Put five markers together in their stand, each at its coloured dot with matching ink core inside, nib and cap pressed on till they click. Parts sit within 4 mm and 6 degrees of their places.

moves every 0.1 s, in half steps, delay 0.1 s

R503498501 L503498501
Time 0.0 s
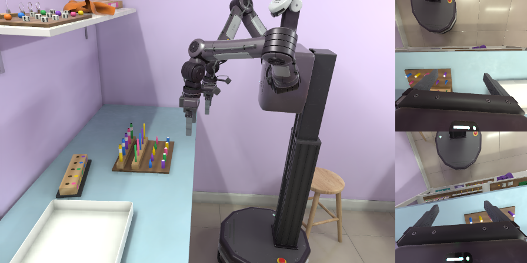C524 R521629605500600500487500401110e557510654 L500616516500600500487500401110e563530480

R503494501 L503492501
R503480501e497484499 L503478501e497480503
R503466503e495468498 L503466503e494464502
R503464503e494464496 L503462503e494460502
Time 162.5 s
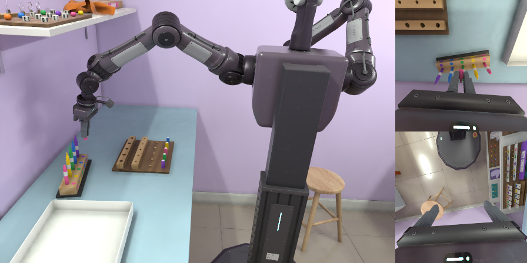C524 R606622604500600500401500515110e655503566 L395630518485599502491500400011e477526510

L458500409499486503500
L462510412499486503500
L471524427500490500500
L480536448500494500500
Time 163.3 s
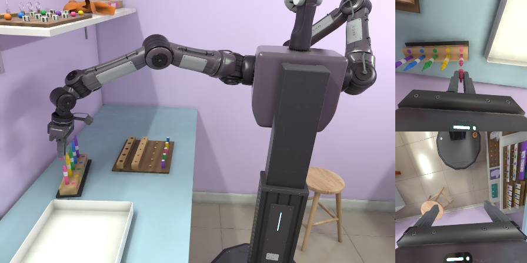C524 R606622604500600500401500515110e655503566 L384638494485599500504500400011e470544509

hold
hold
L501500497
hold
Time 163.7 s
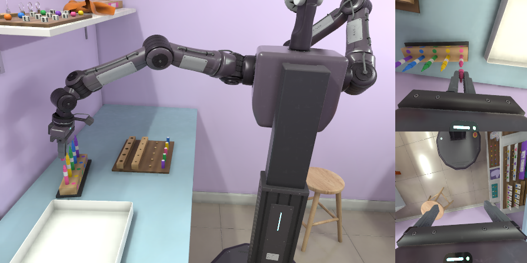C524 R606622604500600500401500515110e655503566 L384639494485599500504500400011e470544509

hold
hold
L504508499
L506518500
L504522501
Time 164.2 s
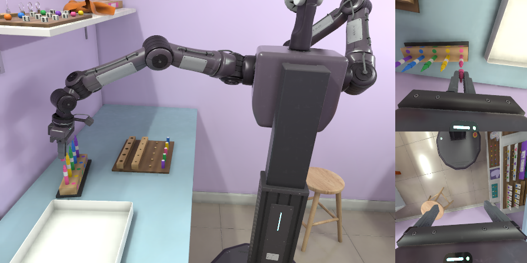C524 R606622604500600500401500515110e655503566 L384640494485599500504500400011e470545509

L504520499
L503518497
L503516497
L502512499
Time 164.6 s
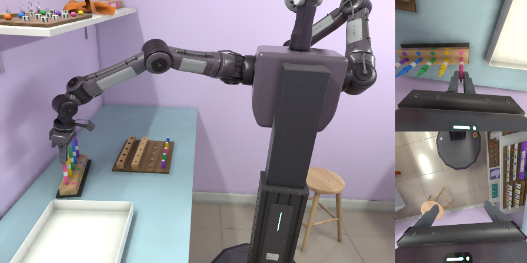C524 R606622604500600500401500515110e655503566 L385645494485599500504500400011e470548509

L502510499
L503510497
L503512497
L502514499
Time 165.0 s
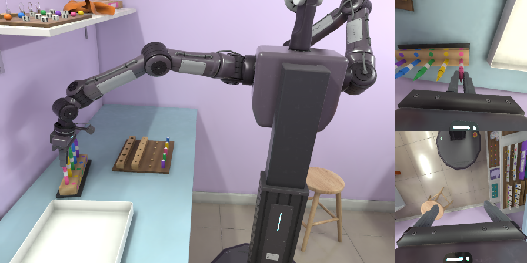C524 R606622604500600500401500515110e655503566 L385648494485599500504500400011e469550509

L502516499
L503522501
L503526503501500497500
L501530504
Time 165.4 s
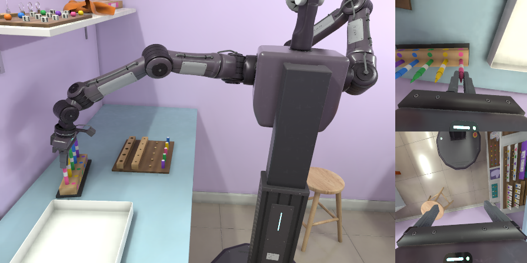C524 R607622604500600500401500515110e654503566 L385649494484599499505500400011e469552509

L501532504
L503532503501502496500
hold
L504522505
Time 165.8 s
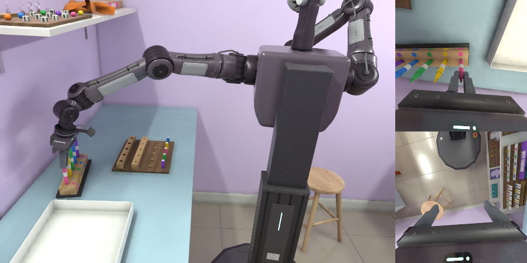C524 R607622604500600500401500515110e654503566 L384649493484599500504500400011e468554510

L504510505
L503498503499500498500
L505488502
L506486500
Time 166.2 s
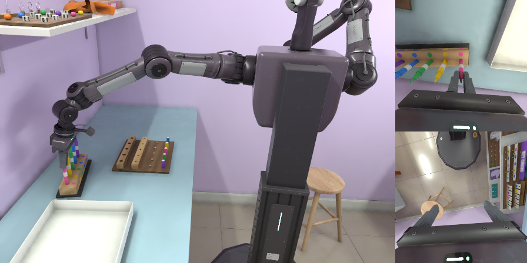C524 R606622603500600500401500515110e654503566 L384649494485599499504500400011e469552510

L506486498
hold
hold
hold
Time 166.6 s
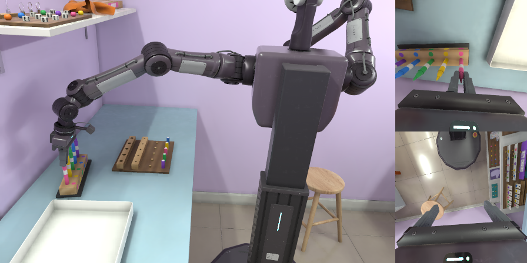C524 R606622604500600500401500515110e655503566 L385647494485599499504500400011e469550509

hold
hold
L504498501
hold
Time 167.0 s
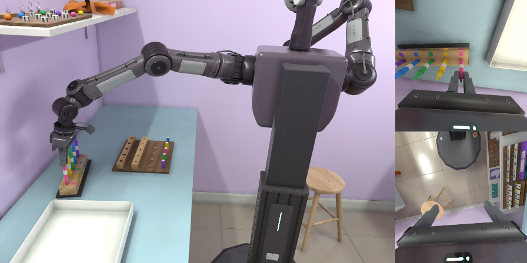C524 R606622604500600500401500515110e655503566 L384647494485599499504500400011e469550509

L504498501
hold
hold
L504506499502500499510
L504512499
